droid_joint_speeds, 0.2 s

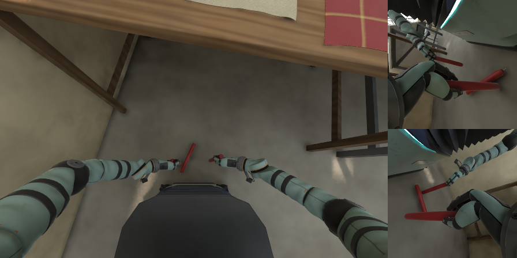R joints 29 34 -53 63 -39 30 7, 360 -127 215, 34 27 -90, -3 96 28, 16, tips 13 25 104, 18 52 105, 3 54 105. L joints 53 28 -106 50 -119 -34 153, 346 109 171, 33 -21 -92, 13 98 -17, 17, tips 13 -23 104, 18 -53 106, 4 -52 105. Torso joints 6. Base. Head 0 46. Camera 324 0 1015, 23 0 -97, 0 -100 0

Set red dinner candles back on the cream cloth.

[0.00, 0.00, 0.00, 0.00, 0.00, 0.00, 0.00, 0.99, 0.000, 0.000, 0.000, 0.000, 0.000, 0.000, 0.000, 0.000, 0.000, 0.00, -0.01, -0.01, -0.03, 0.00, -0.02, 0.03, 0.97, 0.000, 0.000, 0.000, 0.000, 0.000, 0.000, 0.000, 0.000, 0.000, 0.000, 0.000, 0.000, 0.00, 0.00, 0.00]
